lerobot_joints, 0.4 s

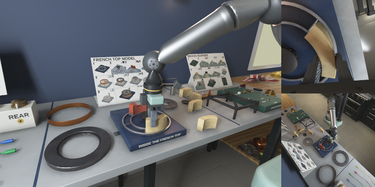R joints -36 32 18 93 -11 57 -19, 394 417 939, 0 0 -100, -97 23 0, 26. Torso joints 473. Base. Camera -44 668 1236, 85 -39 -34, -42 -91 1
{"j1.pos": -36.2, "j2.pos": 32.0, "j3.pos": 18.5, "j4.pos": 92.9, "j5.pos": -11.4, "j6.pos": 57.2, "j7.pos": -18.7, "grip.pos": 24, "t1.pos": 473.4, "forward.pos": 0.0, "left.pos": 0.0, "turn_left.pos": 0.0}

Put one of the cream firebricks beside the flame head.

{"j1.pos": -36.3, "j2.pos": 32.6, "j3.pos": 18.3, "j4.pos": 93.1, "j5.pos": -11.6, "j6.pos": 56.5, "j7.pos": -18.6, "grip.pos": 11, "t1.pos": 473.4, "forward.pos": 0.0, "left.pos": 0.0, "turn_left.pos": 0.0}
